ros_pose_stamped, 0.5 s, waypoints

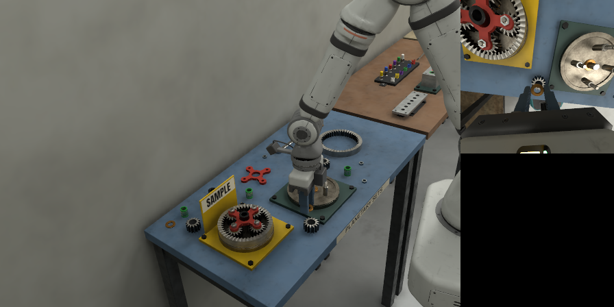R 428 52 81, -1 1 -100, -3 -100 -1, 27. Base. Camera 143 882 814, 42 -72 -54, -89 -44 -11
pose: {position: {x: 0.4282, y: 0.0516, z: 0.0809}, orientation: {x: -1.000, y: 0.016, z: 0.003, w: 0.003}}
gripper: {position: 0.0267}
base: {forward: 0.0000, left: 0.0000, turn_left: 0.000}

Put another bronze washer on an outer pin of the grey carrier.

pose: {position: {x: 0.4181, y: -0.0652, z: 0.0953}, orientation: {x: -0.990, y: 0.143, z: 0.004, w: 0.002}}
gripper: {position: 0.0185}
